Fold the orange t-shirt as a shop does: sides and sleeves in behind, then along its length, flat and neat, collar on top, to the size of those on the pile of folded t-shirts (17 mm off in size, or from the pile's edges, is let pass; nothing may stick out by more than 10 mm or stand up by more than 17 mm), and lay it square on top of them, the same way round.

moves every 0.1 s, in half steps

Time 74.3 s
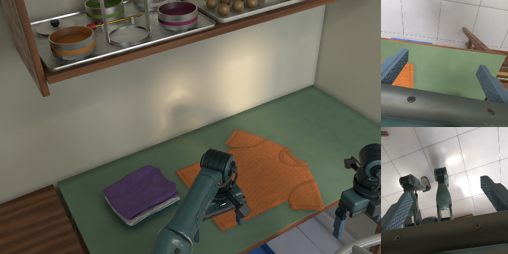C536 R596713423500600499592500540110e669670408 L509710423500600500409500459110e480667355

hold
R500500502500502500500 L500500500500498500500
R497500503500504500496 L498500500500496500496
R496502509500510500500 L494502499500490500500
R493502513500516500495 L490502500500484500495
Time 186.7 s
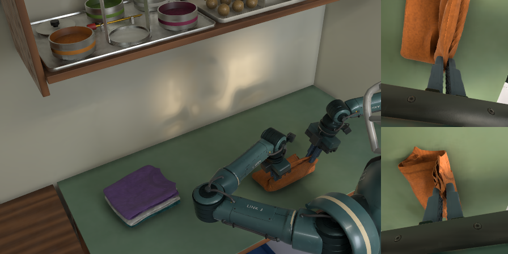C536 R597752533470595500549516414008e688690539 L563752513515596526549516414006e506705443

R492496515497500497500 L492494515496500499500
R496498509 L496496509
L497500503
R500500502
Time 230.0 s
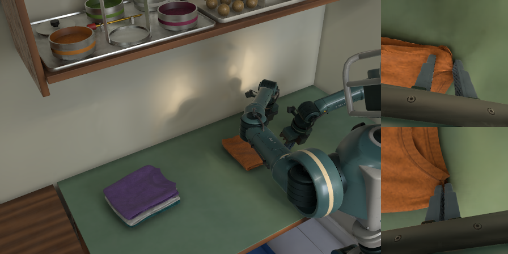C536 R585769566476595519586512549003e670696567 L564768599493599510587501549029e545705523

L500508500
hold
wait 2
L500506502
hold
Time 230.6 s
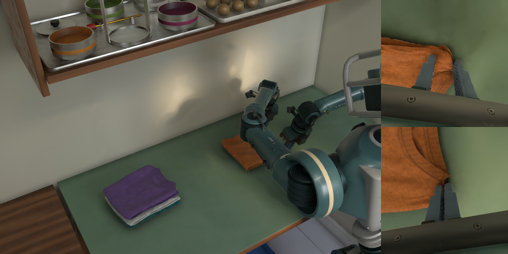C536 R585769566476595519586512549003e670696567 L564769599493599510587501549029e545705523

hold
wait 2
L501506502500500500495
L503506503
L503506503500500500490
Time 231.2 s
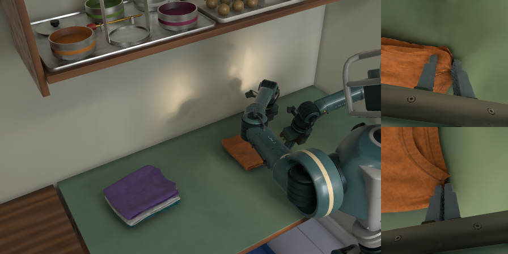C536 R585769566476595519586512549003e670696567 L564769599492599510587502549024e545705523

L505506503
L507506504500500498497
L507506504
L507506504500500498495
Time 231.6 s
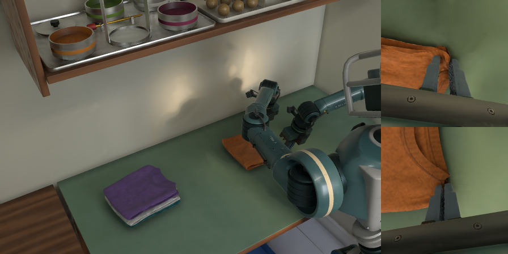C536 R585769566476595519586512549003e670696567 L564769599493599510587502549016e546705523

L507506504
L508506502500500500497
L508506502
L507506504500500498497
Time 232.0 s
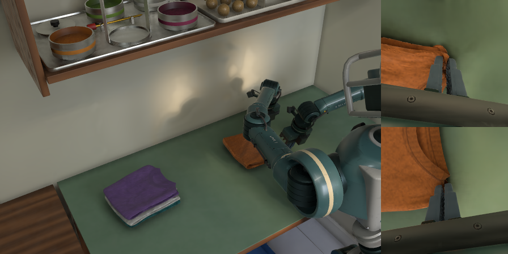C536 R585769566476595519586512549003e670696567 L565769600492599510587502549008e548705523

L507506504
hold
hold
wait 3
L504506501
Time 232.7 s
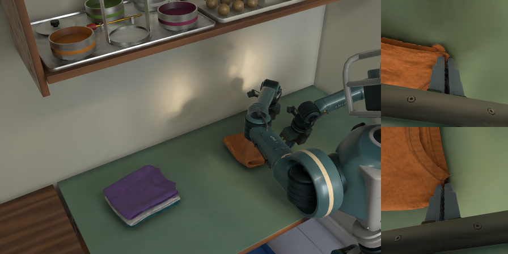C536 R585769566476595519586512549003e670696567 L566769600493599510587501549003e548705524

hold
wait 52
R502504500 L500504500
R500498500501500496500 L498498500
R496490499 L495490497
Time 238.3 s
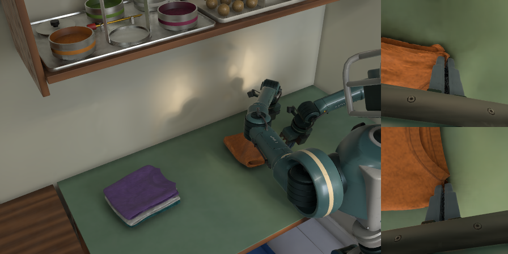C536 R585768566477595519587511549003e669695567 L566769600493599510587501549003e548705524

R491480496501500496500 L491480496
R485468492501500494500 L485470492
R482462489501500494500 L482462491
R478462488503500495500 L480462489
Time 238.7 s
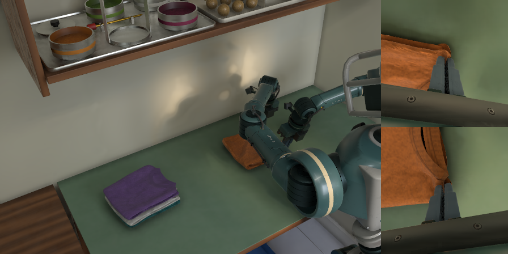C536 R583762565481596520587507549003e665692567 L563763599493599510587501549003e543702522

R479466486503500495500 L478464488
R476464488501500494500 L477464486
R474466487501500494500 L475466485502500500500
R473468485 L475468485
